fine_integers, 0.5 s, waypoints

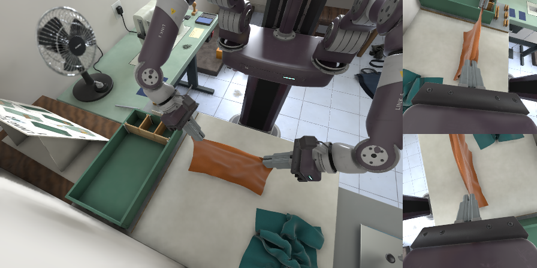R 532 -137 155, 6 58 -81, 100 -9 0, 2. L 537 77 155, 5 -75 -66, -100 -6 0, 3. Base. Camera 814 15 657, -49 -25 -84, -39 92 -4
53230,-13685,15501,-19595,-17911,-6324,208,53680,7656,15461,17788,-16758,8027,271,0,0,0

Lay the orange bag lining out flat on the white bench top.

45066,-13855,7460,-19016,-16903,-7383,0,45481,7980,7437,17913,-16954,7738,507,-2,-1,-1
